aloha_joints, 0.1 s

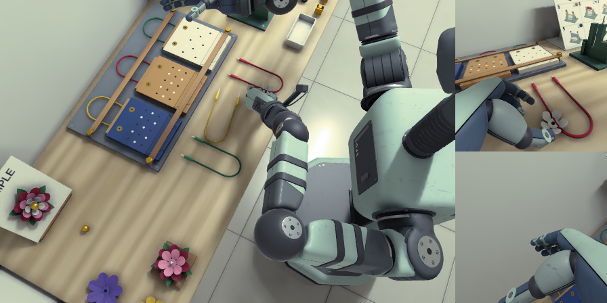R joints 152 55 72 116 59 25 74, 549 -214 361, 79 60 9, 60 -73 -32, 81, tips 13 -10 103, 18 89 104, 3 90 105, -11 90 102. L joints 114 3 81 114 37 23 13, 354 -215 38, -25 -62 -75, -93 38 -1, 30, tips 13 -10 105, 12 -69 105, 5 -36 63, -8 -34 56. Torso joints 535. Base. Camera 434 296 945, 1 -35 -94, -100 -3 0
[1.983, 0.055, 1.410, 1.998, 0.654, 0.403, 0.220, 0.37, 0.013, -0.010, 0.105, 0.012, -0.069, 0.105, 0.005, -0.036, 0.063, -0.008, -0.034, 0.056, 2.649, 0.955, 1.251, 2.025, 1.037, 0.438, 1.286, 1.00, 0.013, -0.010, 0.103, 0.018, 0.089, 0.104, 0.003, 0.090, 0.105, -0.011, 0.090, 0.102, 0.535, 0.000, 0.000, 0.000]

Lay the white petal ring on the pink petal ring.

[1.976, 0.031, 1.405, 1.983, 0.652, 0.413, 0.223, 0.37, 0.013, -0.010, 0.105, 0.013, -0.069, 0.105, 0.005, -0.036, 0.063, -0.008, -0.034, 0.056, 2.649, 0.956, 1.250, 2.025, 1.037, 0.437, 1.285, 1.00, 0.013, -0.010, 0.103, 0.018, 0.089, 0.104, 0.003, 0.090, 0.105, -0.011, 0.090, 0.102, 0.535, 0.000, 0.000, 0.000]
